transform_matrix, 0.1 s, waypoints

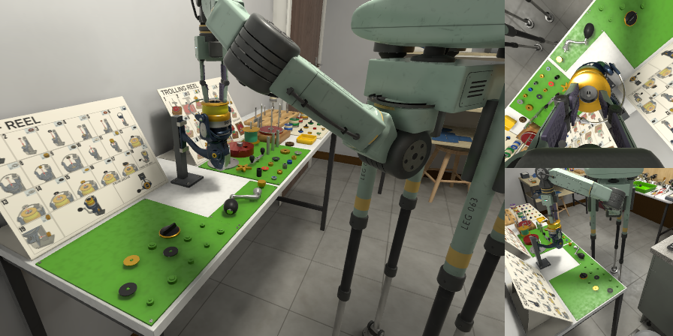R 469 -393 286, 0 0 -100, 98 -20 0, 34. Base. Camera 791 367 431, -46 -79 -41, -87 50 1
matrix: 0.196 0.981 0.004 0.469 0.981 -0.196 -0.004 -0.393 -0.003 0.005 -1.000 0.286; gripper: 0.034
base: 0.000 0.000 0.000

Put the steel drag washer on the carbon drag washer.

matrix: 0.214 0.977 0.001 0.471 0.977 -0.214 -0.002 -0.391 -0.002 0.002 -1.000 0.293; gripper: 0.035
base: 0.000 0.001 0.000
